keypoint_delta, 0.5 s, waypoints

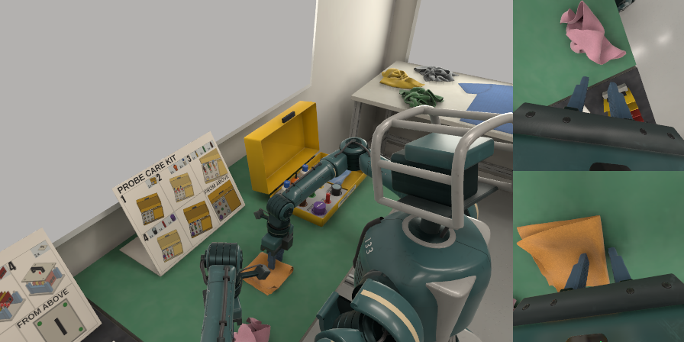R 61 940 900, -4 100 -3, 57 5 82, 34. L -63 782 557, -1 100 1, 23 1 -97, 33. Base. Camera 1753, 0 56 83, 100 0 0

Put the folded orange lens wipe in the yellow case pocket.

R497502496508501511492499488 L500500500500501501500500501 B500500500
